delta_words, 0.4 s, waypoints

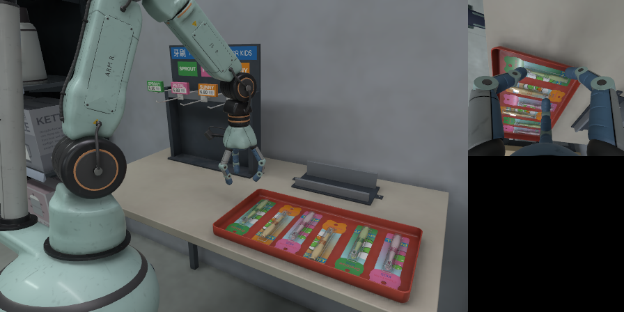R 8 370 850, 0 100 1, 73 -1 68, 70, tips 0 -43 146, 37 22 147, -37 22 146. Base. Camera 493, -1 34 94, 100 3 0

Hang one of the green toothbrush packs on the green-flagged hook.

R right 29 down 33 near 20 cw 16 open 1t500500500i500500500m500500500 B500500500
